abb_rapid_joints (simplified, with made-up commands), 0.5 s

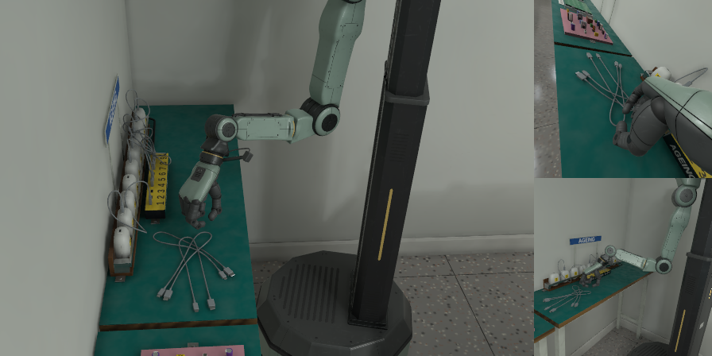R joints -42 2 104 19 -72 -15, 380 396 34, -15 8 -99, 50 86 0, 8, tips 22 37 129, 24 76 130, 8 52 89, -13 49 80. Torso joints 695. Base. Camera 44 1732 1114, 11 -82 -56, -99 -15 4
MoveAbsJ [-42.2,1.7,103.6,18.9,-72.2,-14.7], v10, fine, tool0;
g_MoveTo 8.3;
Set_thumb [22.2,36.7,129.0];
Set_index [23.9,75.8,130.5];
Set_middle [8.2,52.5,89.4];
Set_ring [-13.4,48.7,80.1];
Set_torso [695.2];
Set_base [0.0,0.0,0.0];

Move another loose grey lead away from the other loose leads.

MoveAbsJ [-44.0,-0.4,101.8,14.9,-66.2,-7.1], v50, fine, tool0;
g_MoveTo 7.8;
Set_thumb [22.3,36.7,129.1];
Set_index [23.8,75.9,130.5];
Set_middle [8.2,52.4,89.0];
Set_ring [-13.4,48.7,80.2];
Set_base [0.1,0.0,0.0];
